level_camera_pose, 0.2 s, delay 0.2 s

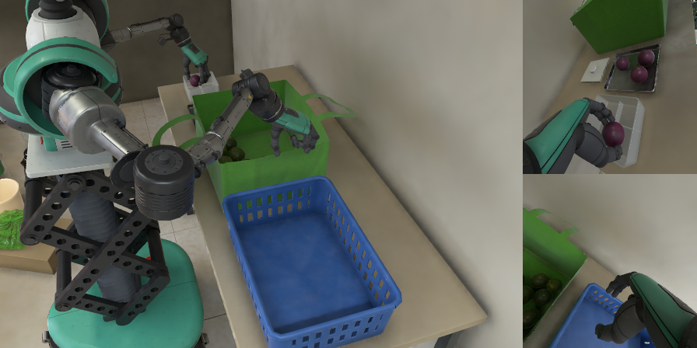R 71 718 907, 0 100 -1, 96 1 29, 58, tips 15 10 125, 24 83 125, 6 83 126, -10 41 66, -21 39 60. L -258 936 1618, -10 99 3, -89 -11 45, 42, tips 15 -18 125, 24 -75 125, 6 -76 125, -10 -42 56, -22 -42 51. Base. Camera 990, 0 66 75, 100 0 0
R518680477500600499596501529058t500500500i500500500m500500500r500500500l500500500 L435734655490599503411489545042t500500500i500500500m500500500r500500500l500500500 B500500500

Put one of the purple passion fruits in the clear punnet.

Ri500499500m500501500 L435735655490599504411489545050t500504500i500495500m500496500r499501504l500500502
